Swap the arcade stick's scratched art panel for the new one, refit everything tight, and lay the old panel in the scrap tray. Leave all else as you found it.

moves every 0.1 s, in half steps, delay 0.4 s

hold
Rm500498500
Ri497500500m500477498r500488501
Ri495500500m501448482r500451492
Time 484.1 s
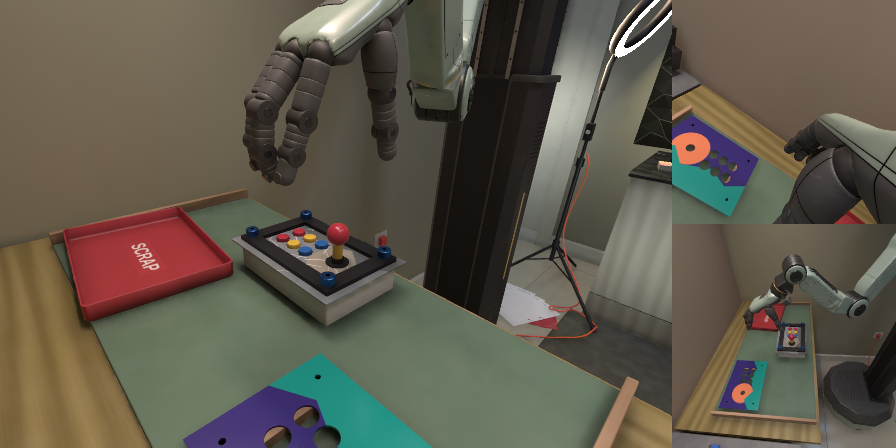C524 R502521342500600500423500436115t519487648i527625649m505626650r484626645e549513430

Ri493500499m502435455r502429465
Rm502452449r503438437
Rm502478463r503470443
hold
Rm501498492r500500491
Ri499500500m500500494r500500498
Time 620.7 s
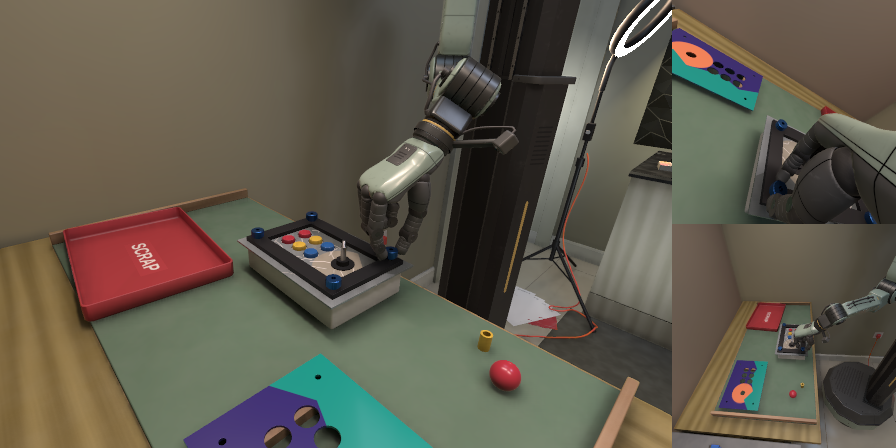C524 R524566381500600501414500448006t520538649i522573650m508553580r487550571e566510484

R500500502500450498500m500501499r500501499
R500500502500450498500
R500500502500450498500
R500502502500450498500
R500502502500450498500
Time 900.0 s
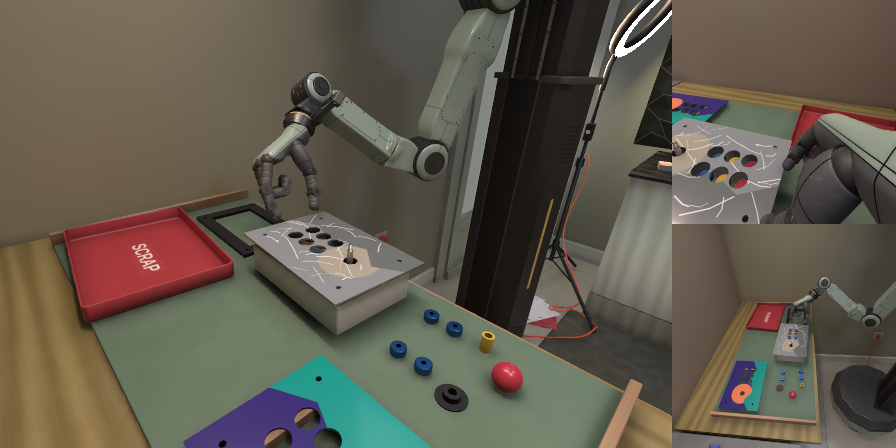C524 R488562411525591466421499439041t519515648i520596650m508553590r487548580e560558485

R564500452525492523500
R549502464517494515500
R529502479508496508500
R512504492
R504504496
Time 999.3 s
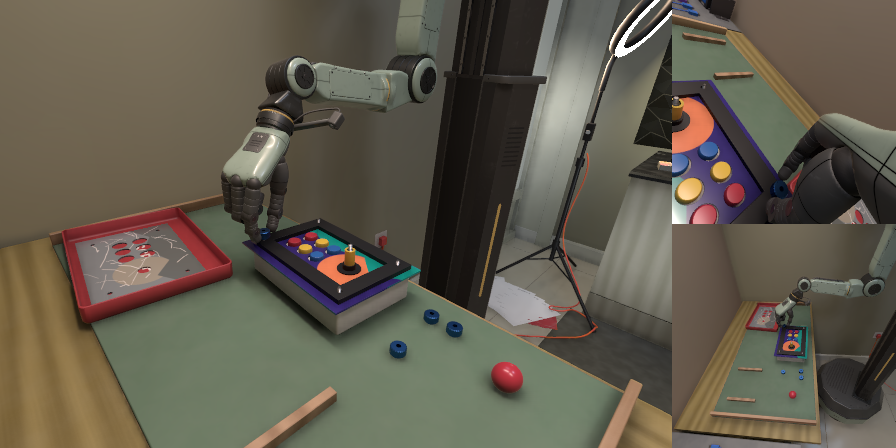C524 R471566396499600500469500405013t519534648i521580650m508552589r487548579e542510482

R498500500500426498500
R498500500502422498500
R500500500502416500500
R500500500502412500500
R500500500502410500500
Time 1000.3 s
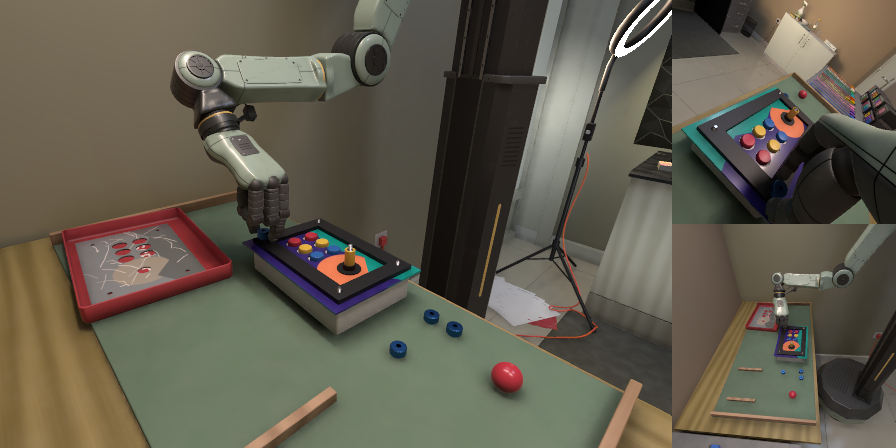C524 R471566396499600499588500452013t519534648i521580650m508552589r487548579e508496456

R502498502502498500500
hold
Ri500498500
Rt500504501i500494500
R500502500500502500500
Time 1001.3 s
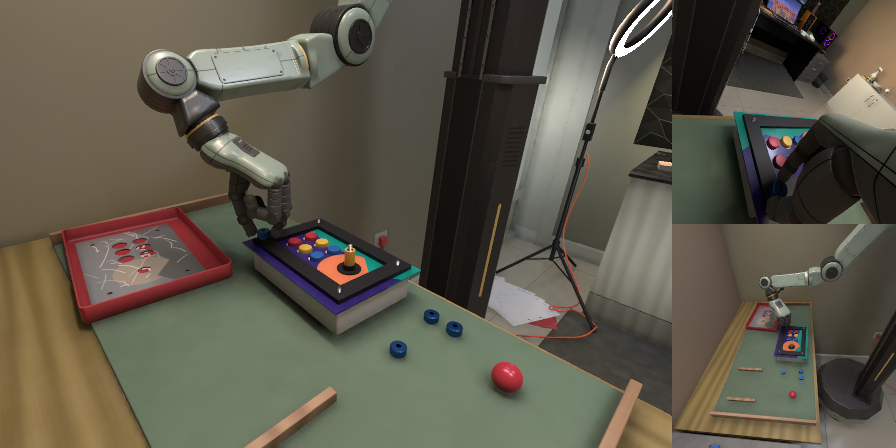C524 R471566396500600500600500491008t520536649i521575651m508552589r487548579e503491449

R500498500500530500500i502487496
R498498500500540500500m500500496r500500497
R498498500500548500500t503513497m500500496r500500497
R500500500500556500500m500500496r500500497
R500500500498564502500m500500496r500501497
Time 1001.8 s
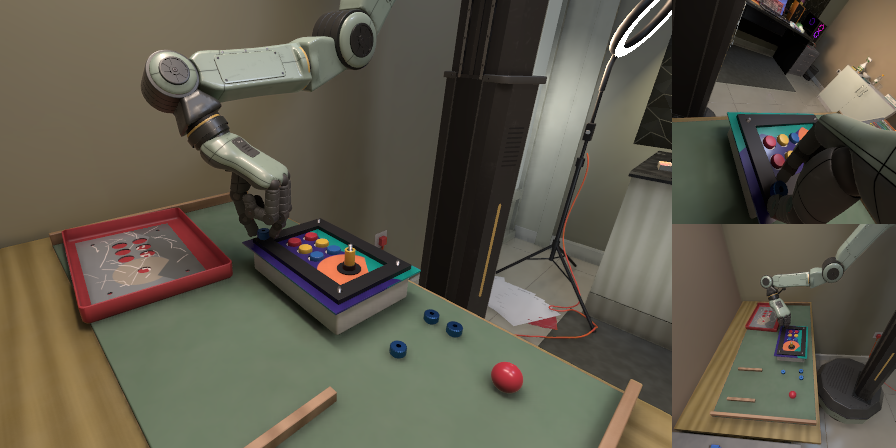C524 R471566396500600500597500477006t519538648i521573650m508552586r487548576e505493452

R500500502498566502500m500500496r500501497
R500500502500566500500
R500500500500564500500m500500497r500501497
R500500500500564500500
R500500502500566502500t504512496m500501498r500501498
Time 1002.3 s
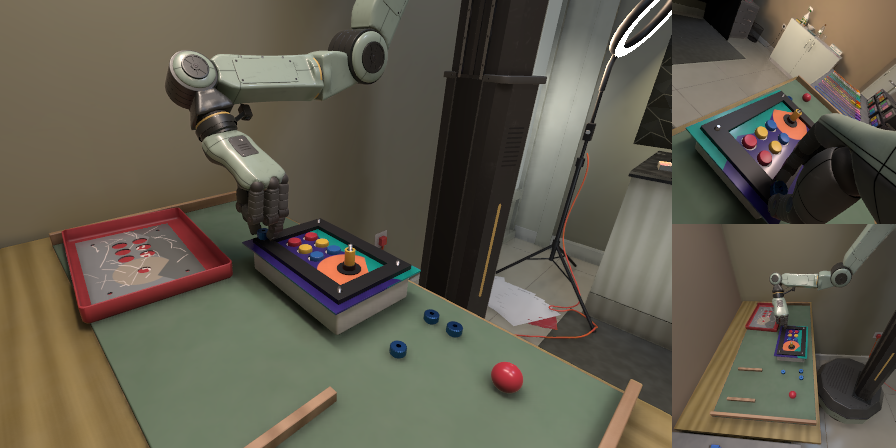C524 R471566396500600500573500431006t519538649i521573650m508553580r487549572e516502465

R500500502498566502500
R500500502498564502500m500501499r500502499
R500500500500564500500
R502500500500562500500
R502500502500558502500
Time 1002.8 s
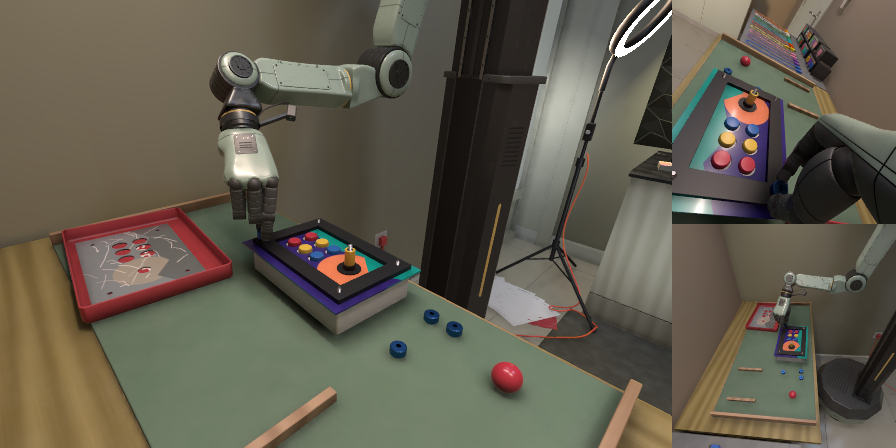C524 R471566396500600501517500402006t519539648i521574650m509553577r487550568e532508476

R502500502502556502500
R502500500502552502500
R500500500500550502500
R500500502500550500500
R500500500502550500500
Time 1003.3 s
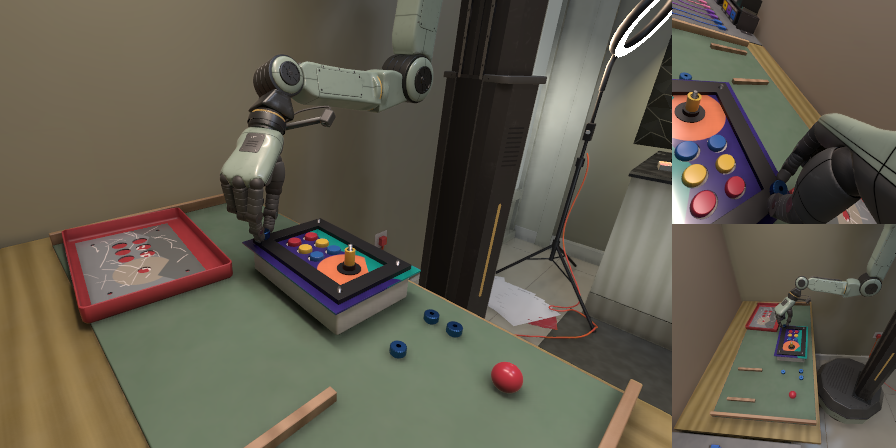C524 R471566396501600500454500411006t520539648i521574650m509554576r487552567e544510483

R502500500502550500500
R502500500500550500500
R500500500500552500500
R500498500502556500500
R502498500502558500500
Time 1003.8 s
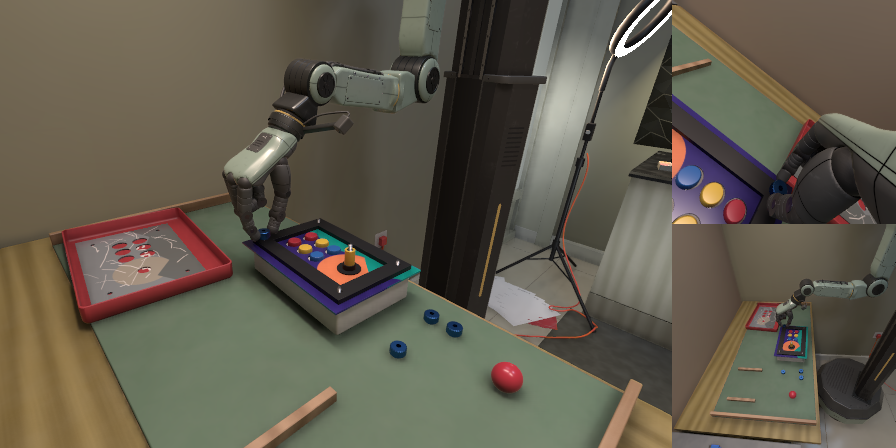C524 R471566396500600500421500439006t520538648i521573650m509554576r487552567e546510485

R500500500502562500500
R500500500502566500500
R502498500500566500500
R500498500500566500500
R500500500502566498500
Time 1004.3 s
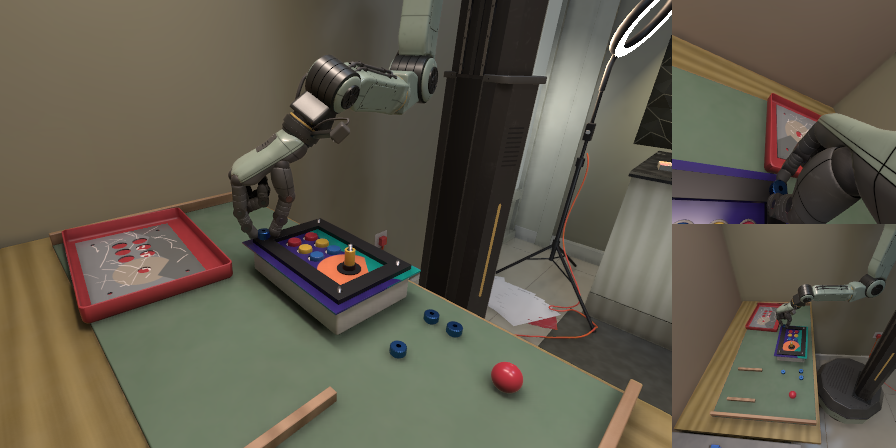C524 R471567396500600500400500494007t520538648i521573650m509554576r487552567e543509478

R500498500502564498500
R500498500502566498500
R500498500500560498500
R500498500500548500500
R500498500502532500500
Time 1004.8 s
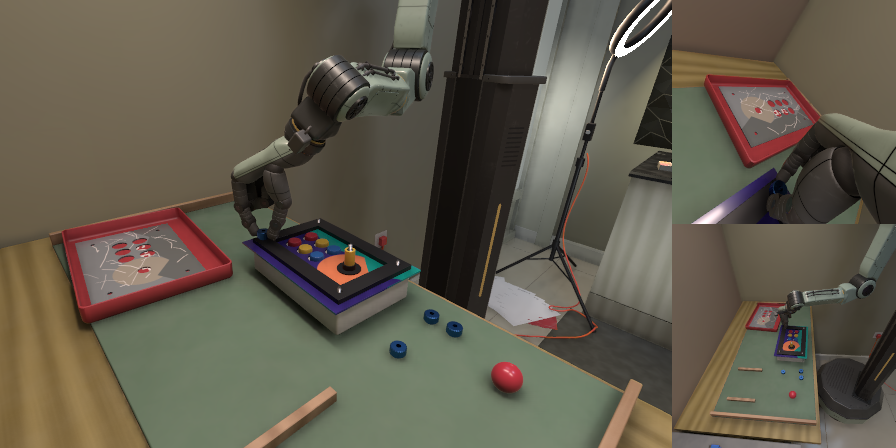C524 R471566396500600500413500550007t520538648i521573650m509554576r487552567e536506461

R500498500502514498500
R500498500500504498500
hold
hold
R500498500500498500500t502507498i501493498
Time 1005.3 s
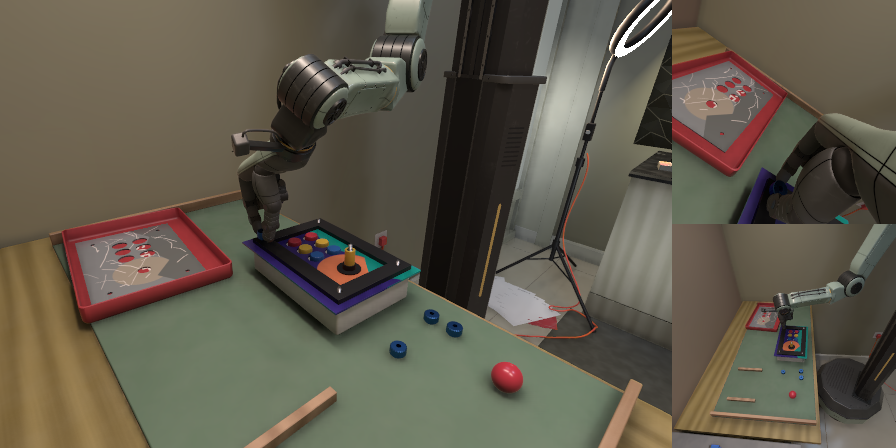C524 R471566396500600500443499582007t520538648i521573650m509554576r487552567e530501450

R500498500500494500500t500501500i500499500
R500498500500486500500t500499500i500501500
R500500500500478500500
R500500500498460500500t500499500i500501500
R500500500498440500500
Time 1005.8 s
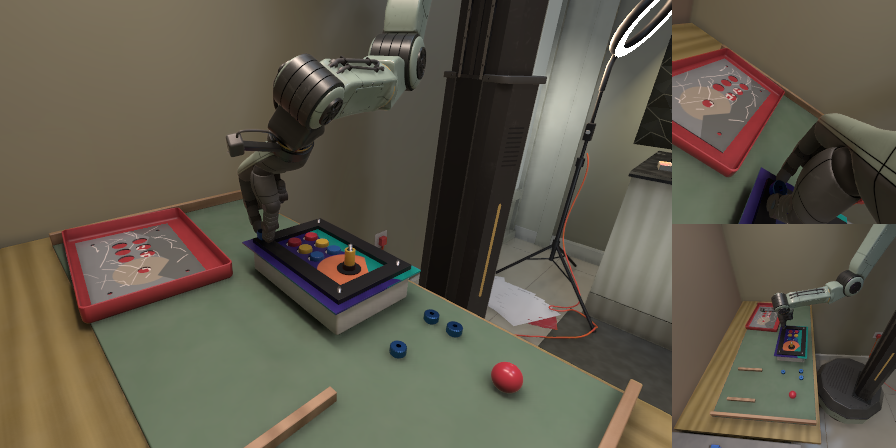C524 R471566396500600500441500581008t520537648i521574650m509554576r487552567e530501450

R502500502500428500500t500497500i500502500
R502500502500420500500
R500500502498420502500t500499500
R500500502498428502500i500502500m500499503r500499502
R500500502498434500500i499502500m500499507r500497507
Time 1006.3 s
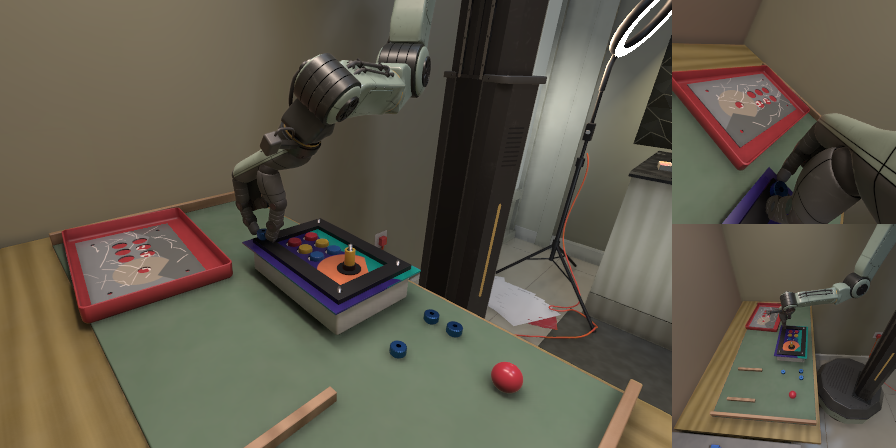C524 R471566396501600500412500548011t520535648i521576650m509554576r487552567e537506462

R500502500498436500500r500497508
R500502500498440500500t499499500m499501506r500497508
R500500500498446500500m499501505r500499506
R500500500498448500500
R500500502498448500500
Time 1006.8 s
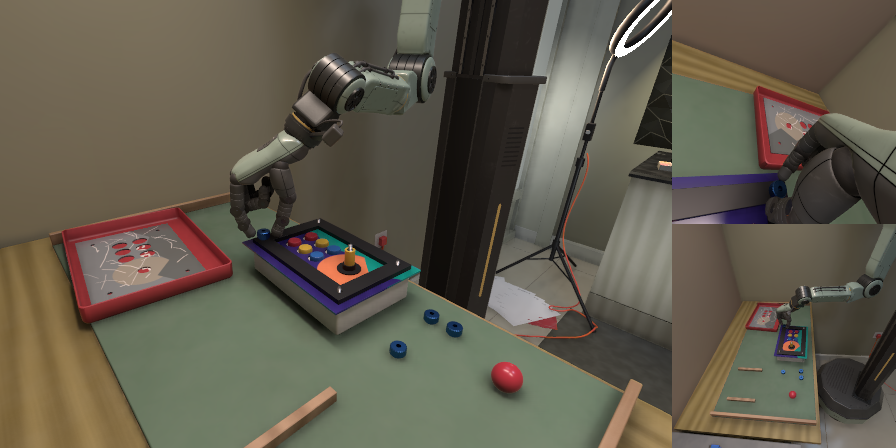C524 R471566396500600501402500481013t520534648i521579650m509553582r487549573e544510480

R500500502498450500500m500500502r500500501
R500500500500450500500m500500502
R500500500500450500500m500500502
R498500500500450500500m500500502
R498500500500450500500m500499502
